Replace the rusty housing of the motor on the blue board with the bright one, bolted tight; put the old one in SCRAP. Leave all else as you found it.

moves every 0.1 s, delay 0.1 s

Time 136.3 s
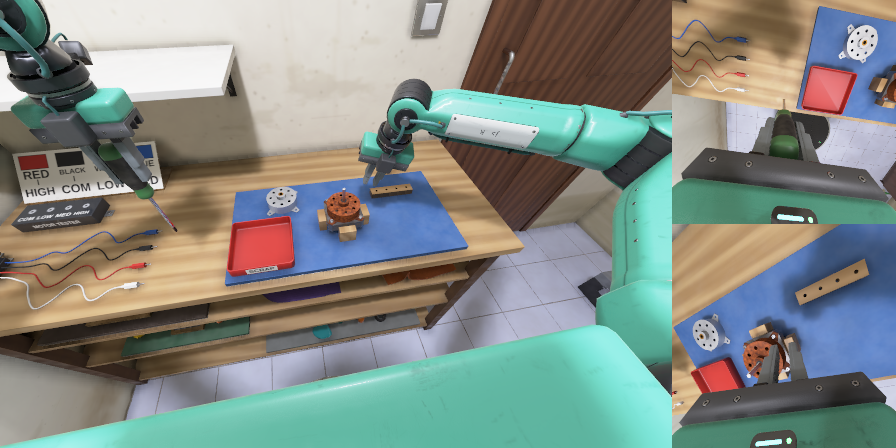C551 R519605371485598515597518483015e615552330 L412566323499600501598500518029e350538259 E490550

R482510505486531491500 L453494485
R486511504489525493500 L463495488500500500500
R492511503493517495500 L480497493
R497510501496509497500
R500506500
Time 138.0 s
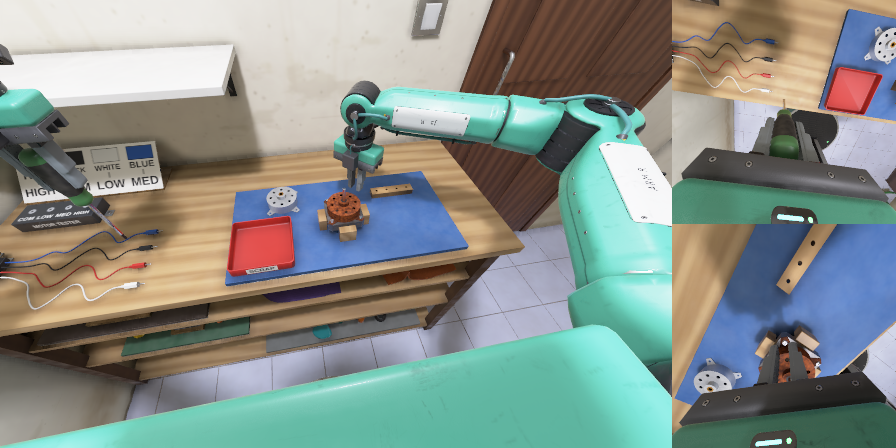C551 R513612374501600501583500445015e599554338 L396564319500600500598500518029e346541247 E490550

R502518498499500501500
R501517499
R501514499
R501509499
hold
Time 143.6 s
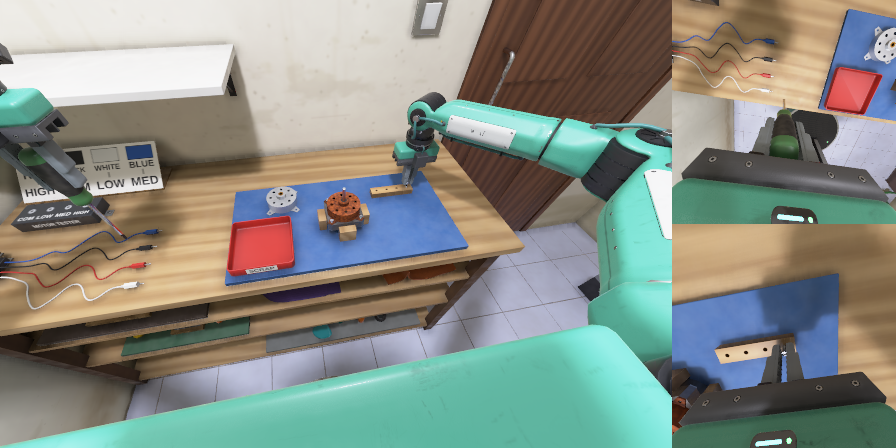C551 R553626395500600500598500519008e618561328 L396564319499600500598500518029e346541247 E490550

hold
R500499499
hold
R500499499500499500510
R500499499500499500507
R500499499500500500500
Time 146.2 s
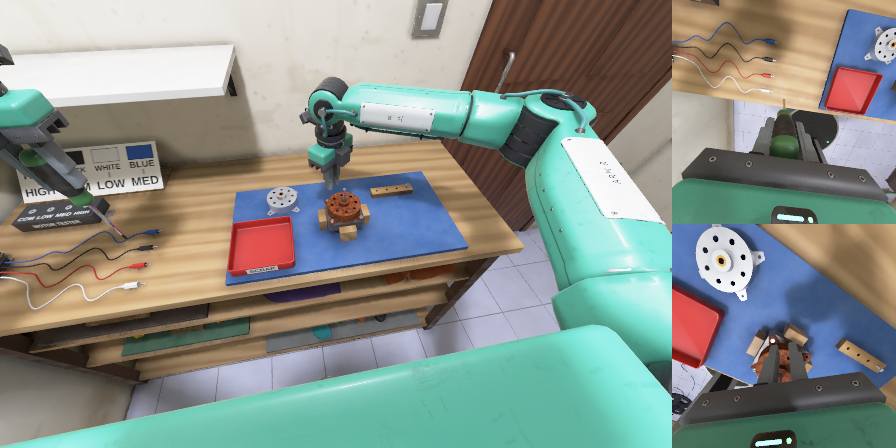C551 R494611371500600500557500582015e583554343 L397565319500600500598500518029e346541247 E490550

R495504493
R499501496
hold
hold
hold
hold
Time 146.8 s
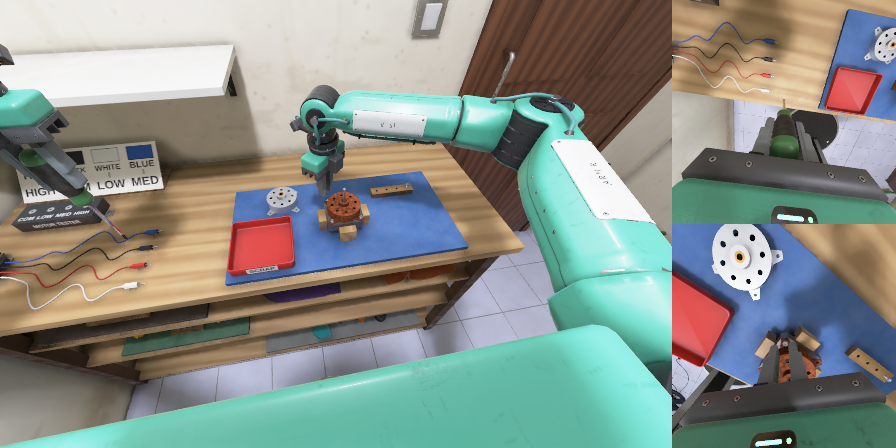C551 R493612369500600500555500583015e582554343 L397565319500600500598500518029e346541247 E490550

R502499500
R503499500
hold
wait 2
R501506499
R501512498
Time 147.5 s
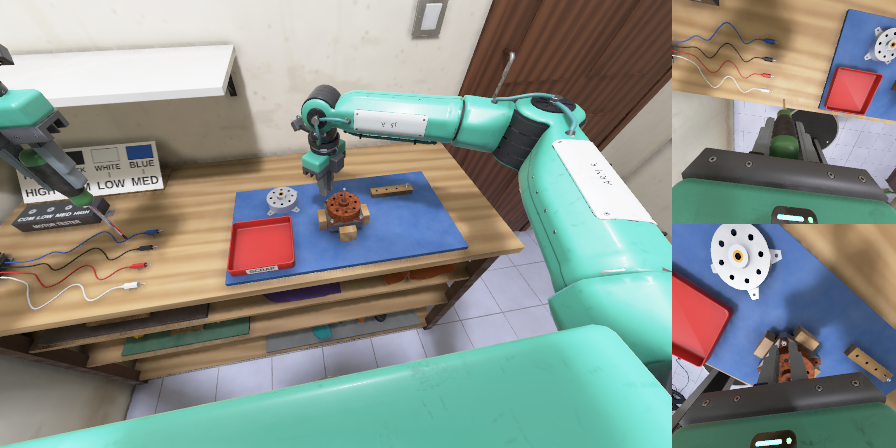C551 R493612370500600500555500583015e583555343 L397565319500600500598500518029e346541247 E490550

R502516498
R502515499
R502513499
R501509499
R501504499
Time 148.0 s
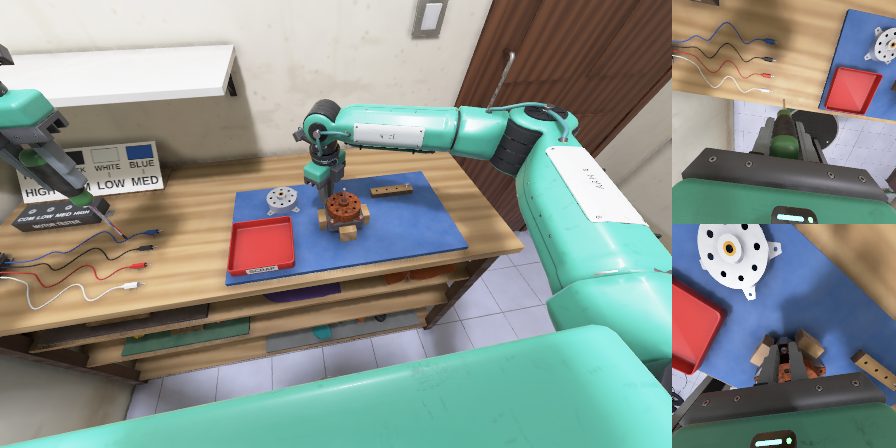C551 R493620369500600500555500583015e583559343 L397565319500600500598500518029e346541247 E490550

hold
hold
R501500499500500500485
hold
hold
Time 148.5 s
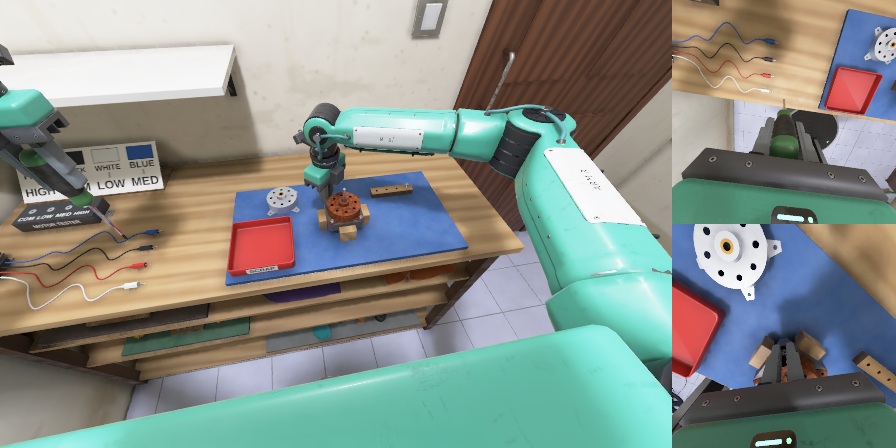C551 R493621369500600500555500583008e583559343 L396565319500600500598500518029e346541247 E490550

hold
R501497499
R501493499
R501486499
R501480499
R501475499
R501471499
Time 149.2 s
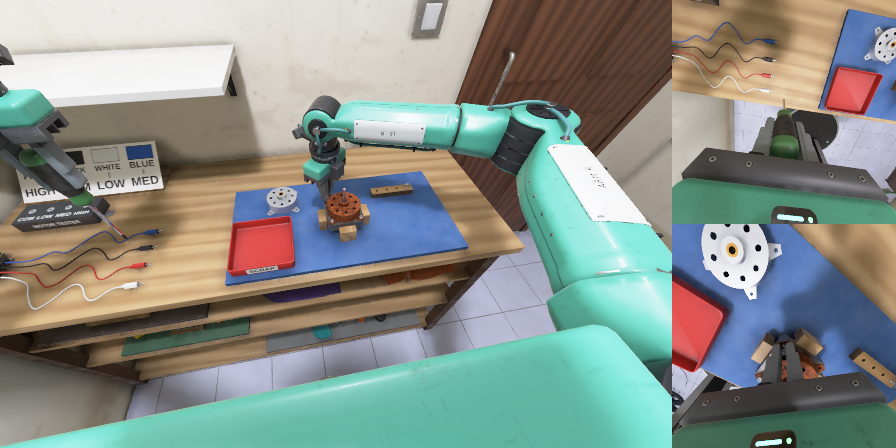C551 R493615369500600500555500583008e583555343 L397565319500600500598500518029e346541247 E490550

R506474504500497500500
R515484511500493500500
R526492518500488500500
R536495521500484500500
R543498521500482500500
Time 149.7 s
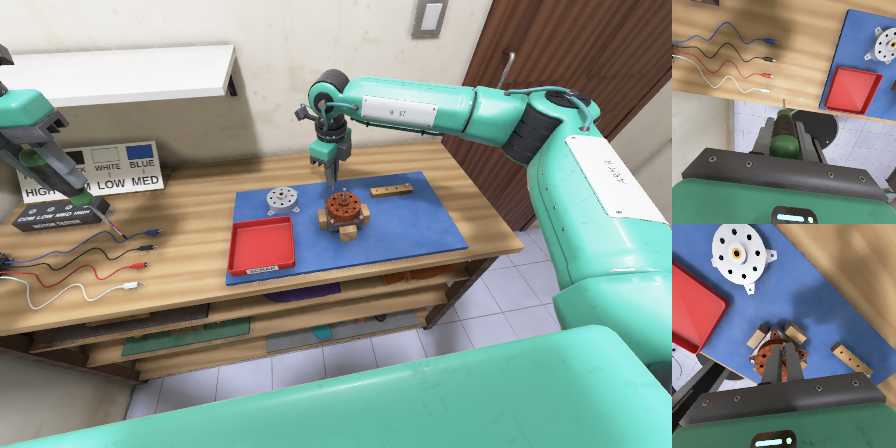C551 R500606375500600500544500590008e589552341 L397565319500600500598500518029e346541247 E490550

R547502518500481500500
R548507516500481500500e530502489
R547512515500481500500
R546515515500481500500
R546518515500481500500
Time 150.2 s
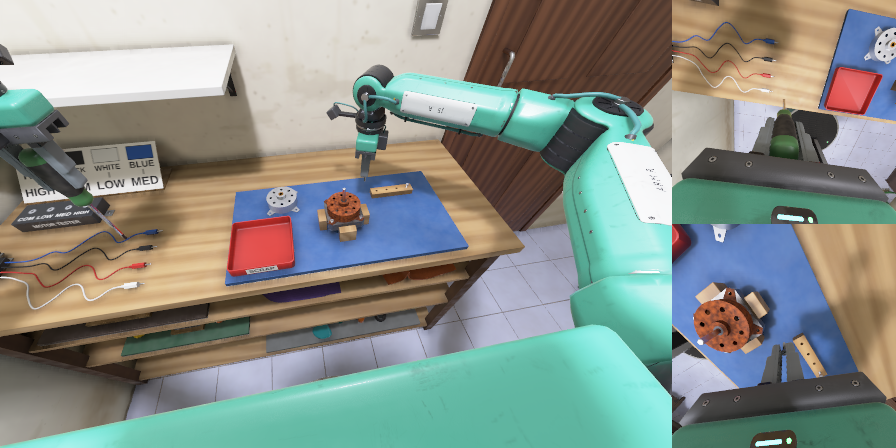C551 R524609385500600500512500599008e605554336 L396564319500600500598500518029e346541247 E490550

R544518514500482500500
R540518512500483500500
R531514510500486500500
R521511506500491500500
R511507503501495499500
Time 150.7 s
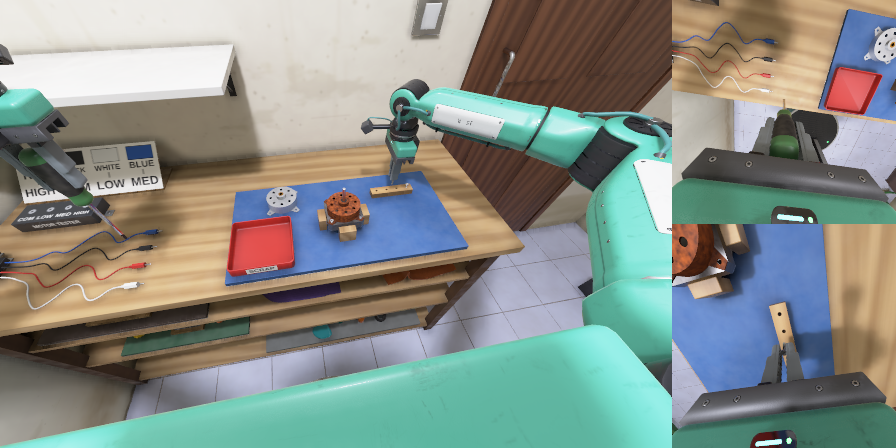C551 R543618392500600499483501598008e614558331 L396564319499600500598500518029e346541247 E490550

hold
R500499499500500500500
hold
hold
R502502499
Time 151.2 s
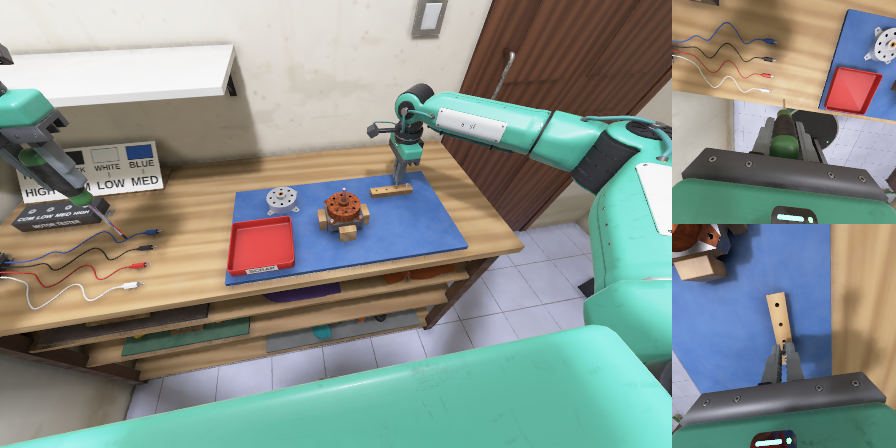C551 R545619393500600500480500598008e614559331 L396564319499600500598500518029e346541247 E490550

R503505499
R502506499
R501506499
R500507499
R500508499
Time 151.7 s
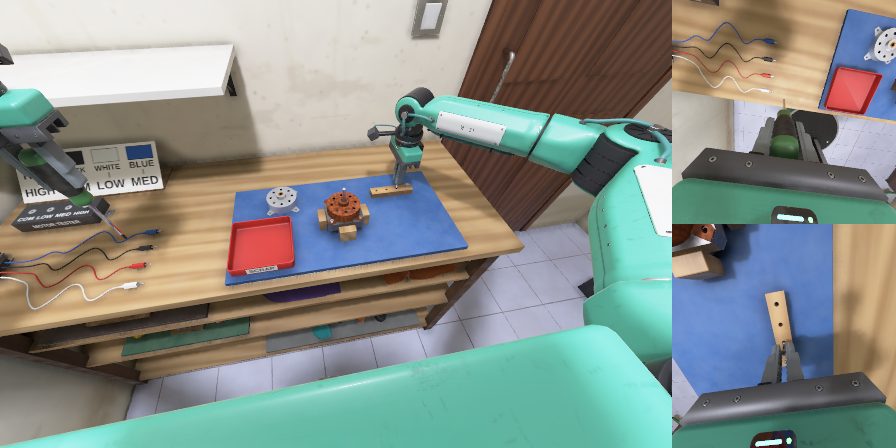C551 R545622393500600500480500598008e615560331 L396564319499600500598500518029e346541247 E490550

R500510499
R501510499
R501506499
hold
hold
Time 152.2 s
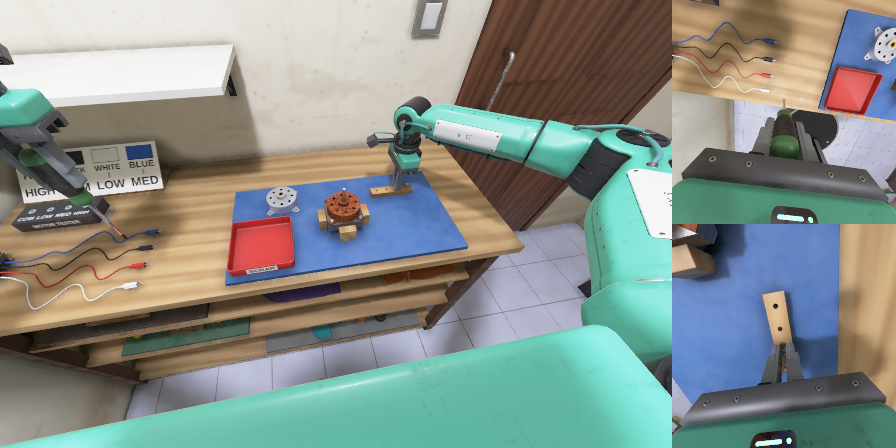C551 R545627393500600500480500598008e614562331 L396564319499600500598500518029e346541247 E490550

hold
hold
R500500498
hold
hold
R500499499
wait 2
R500499499500500501510
R500499499500500501507
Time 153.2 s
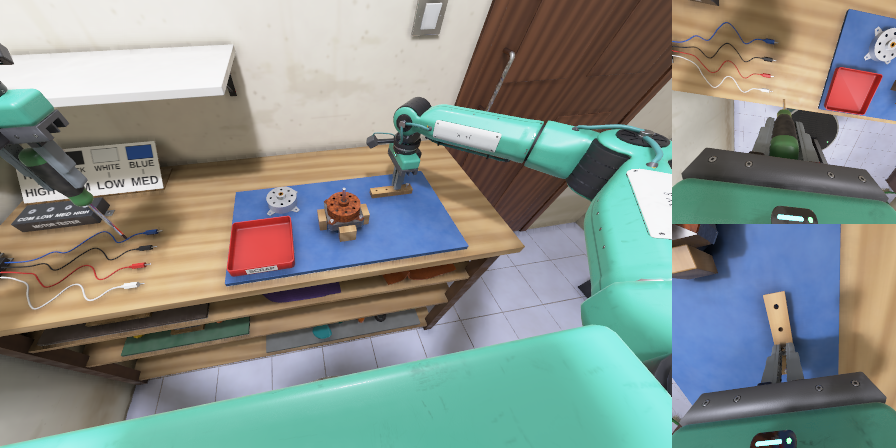C551 R545627393500600500480500598017e614562331 L396564319499600500598500518029e346541247 E490550

hold
hold
R500496499
R500491499
R501485499
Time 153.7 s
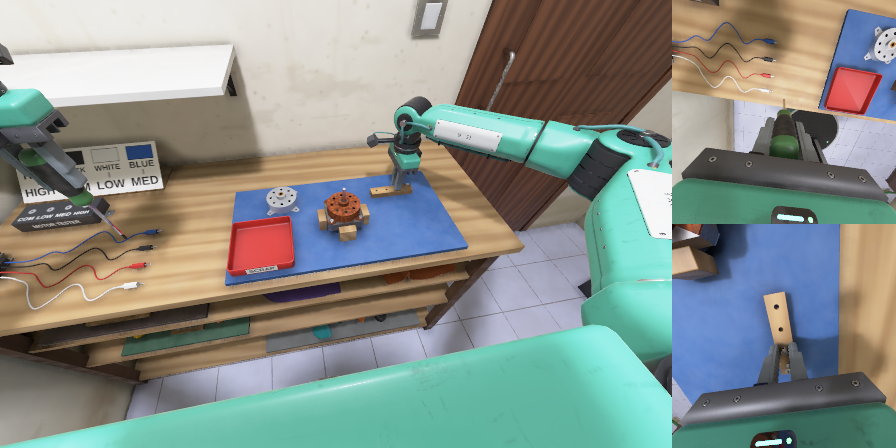C551 R545625392500600500480500598015e615561330 L396564319499600500598500518029e346541247 E490550

R501479499
R496478494501498500500
R489482485501494500500
R482487475500489500500e499492501
R476486467500486500500
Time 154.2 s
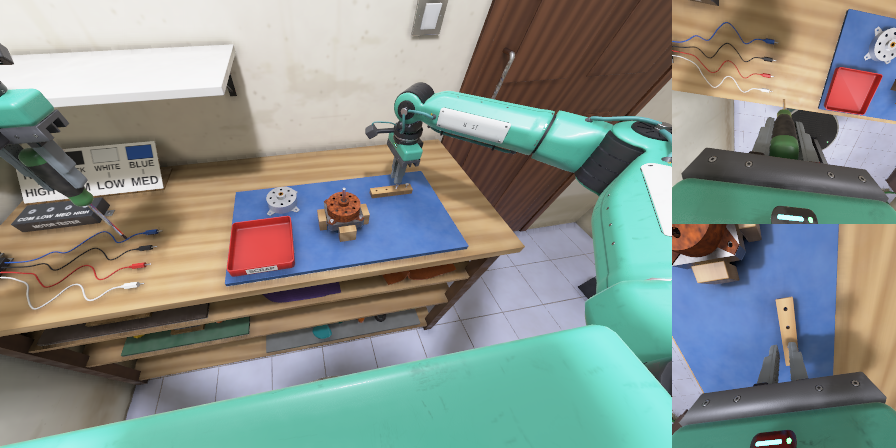C551 R541617387500600500472500596015e616558330 L396565319499600500598500518029e346541247 E490550

R472484462500485500500
R471483460500484500500
R470484460499483500500
R470488459499483500500
R469492459500484500500
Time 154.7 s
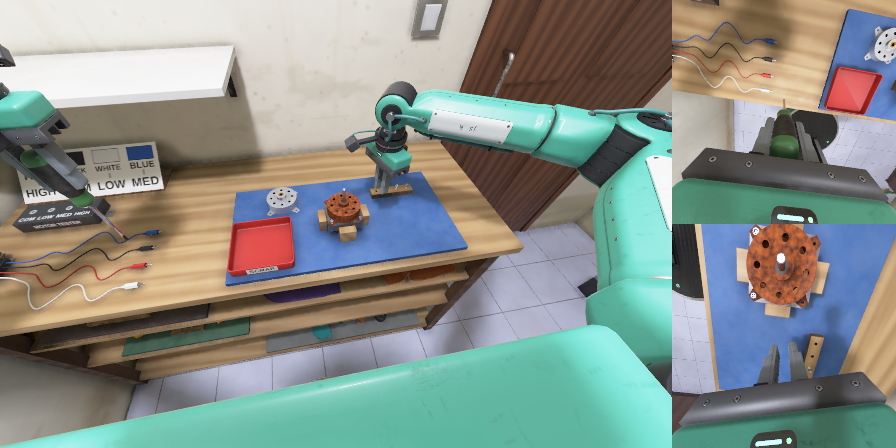C551 R526610367500600500446500584015e613555332 L396565319499600500598500518029e346541247 E490550

R468495460500484500500
R465499465500484501500e477498512
R462502474499484501500e469500515
R460504483499484500500e465500516
R460506491500486500500
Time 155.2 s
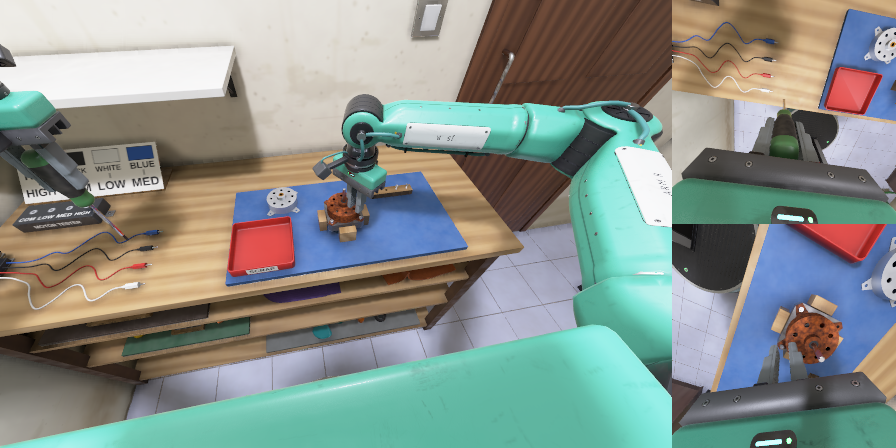C551 R507610351500600500424500565015e600554338 L396565319499600500598500518029e346542247 E490550

R467507496500489500500
R477505498500493501500
R488504498500496501500
hold
R501500500
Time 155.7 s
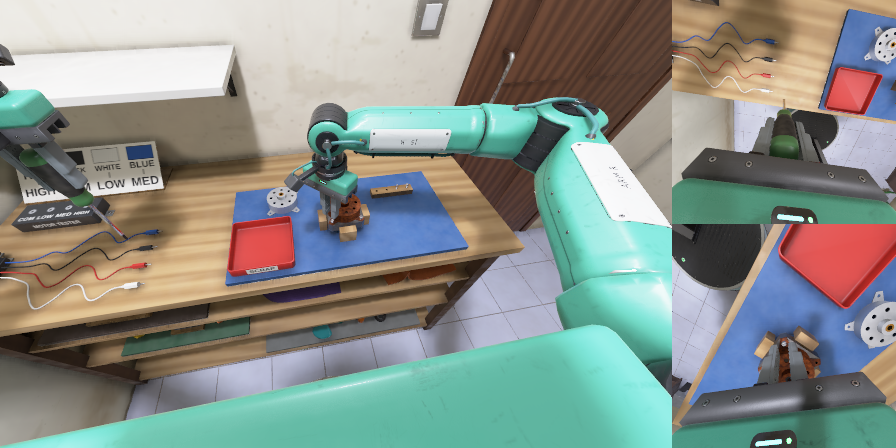C551 R497612349500600500417500555015e590555341 L397565319500600500598500518029e346541247 E490550

hold
hold
hold
R502505499
R502512499
R502516499
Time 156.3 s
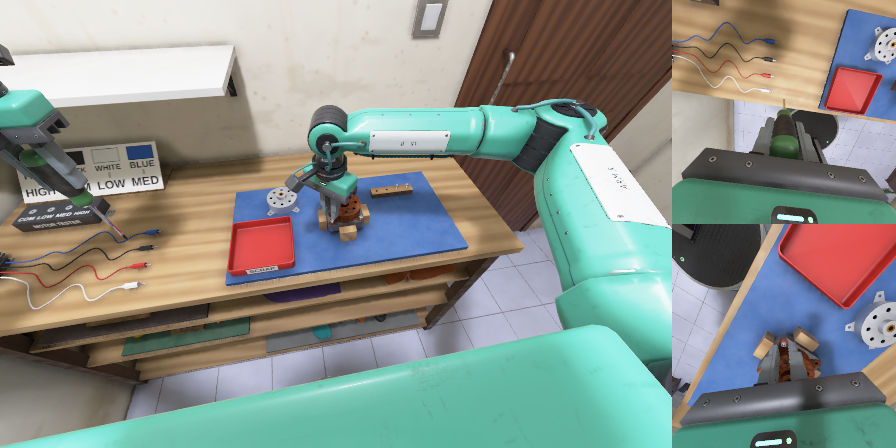C551 R497615350500600500417500555015e590556341 L396565319500600500598500518029e346541247 E490550

R502515500
R501512500
R501509499
hold
hold
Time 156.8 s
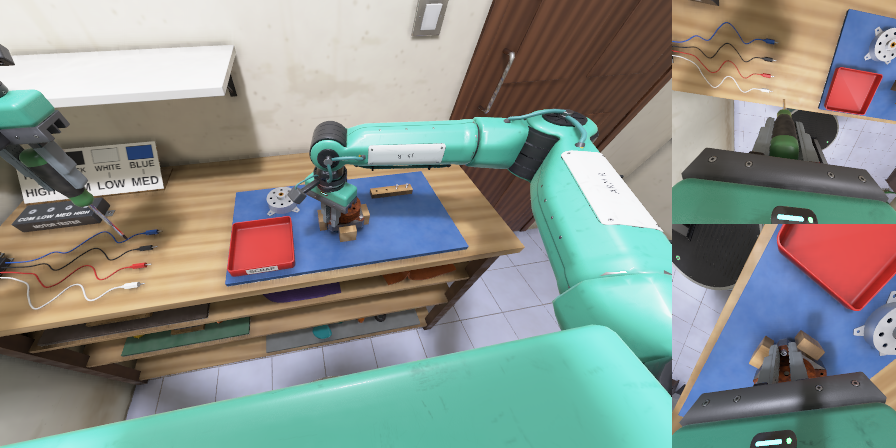C551 R497621350500600500417500555015e590560341 L396565319500600500598500518029e346541247 E490550

hold
R501499499500500500485
hold
hold
hold
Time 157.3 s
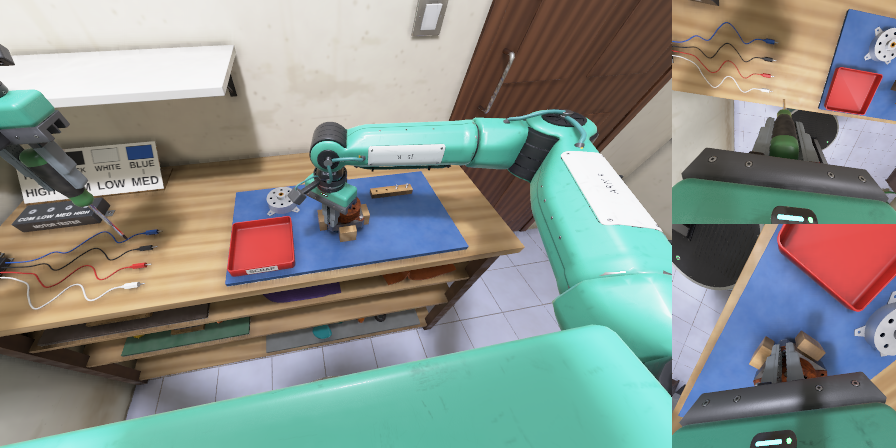C551 R497621350500600500417500555008e590560341 L396565319500600500598500518029e346541247 E490550

R501497500
R501493500
R501486499
R501480499
R501475499
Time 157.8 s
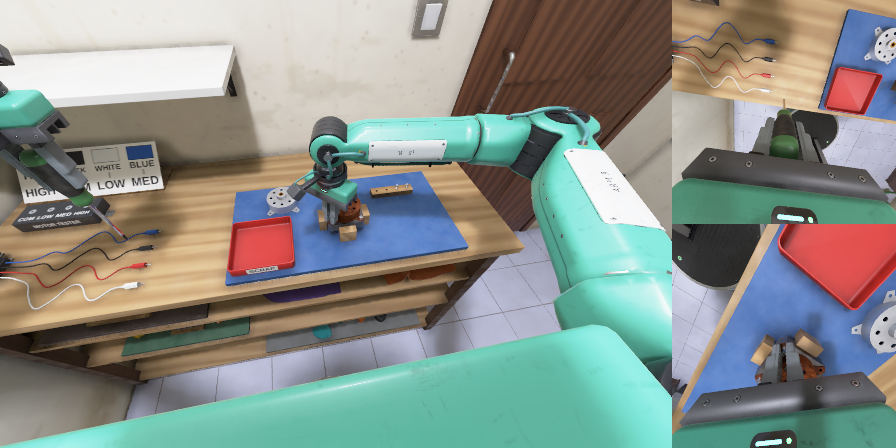C551 R497616350500600500417500555008e590557341 L396565319500600500598500518029e346541247 E490550

R501472499
R509476500500497499500
R522485501500493500500
R536493503500488500500
R545495508500484500500
